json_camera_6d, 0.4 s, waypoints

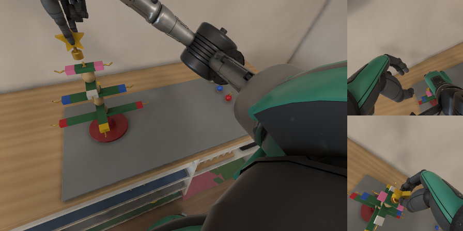R -255 -196 401, -8 66 75, -34 -72 60, 7, tips 15 35 124, 24 56 126, 6 58 125, -10 43 56, -22 41 51. L -302 -304 241, 14 57 81, 39 72 -58, 42, tips 15 -18 124, 24 -75 125, 6 -76 125, -10 -40 66, -21 -39 60. Base. Head -40 46. Camera 578, 5 -65 -76
{"right": {"position": [-0.255, -0.196, 0.401], "rotation": [-0.935, 0.209, -0.286, -0.344, -0.724, 0.597], "gripper": 0.007, "thumb": [0.015, 0.035, 0.124], "index": [0.024, 0.056, 0.126], "middle": [0.006, 0.058, 0.125], "ring": [-0.010, 0.043, 0.056], "little": [-0.022, 0.041, 0.051]}, "left": {"position": [-0.302, -0.304, 0.241], "rotation": [0.908, -0.400, 0.124, 0.394, 0.717, -0.575], "gripper": 0.042, "thumb": [0.015, -0.018, 0.124], "index": [0.024, -0.075, 0.125], "middle": [0.006, -0.076, 0.125], "ring": [-0.010, -0.040, 0.066], "little": [-0.021, -0.039, 0.060]}, "base": [0.000, 0.000, 0.000], "head": [-0.700, 0.798]}

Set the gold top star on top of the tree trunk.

{"right": {"position": [-0.253, -0.190, 0.412], "rotation": [-0.937, 0.221, -0.272, -0.344, -0.729, 0.591], "gripper": 0.000, "thumb": [0.017, 0.048, 0.119], "index": [0.023, 0.049, 0.123], "middle": [0.006, 0.053, 0.123], "ring": [-0.010, 0.043, 0.056], "little": [-0.021, 0.041, 0.051]}, "left": {"position": [-0.302, -0.303, 0.241], "rotation": [0.908, -0.400, 0.124, 0.394, 0.717, -0.575], "gripper": 0.042, "thumb": [0.015, -0.019, 0.124], "index": [0.024, -0.075, 0.125], "middle": [0.006, -0.076, 0.125], "ring": [-0.010, -0.040, 0.065], "little": [-0.021, -0.039, 0.060]}, "base": [0.000, 0.000, 0.000], "head": [-0.700, 0.798]}
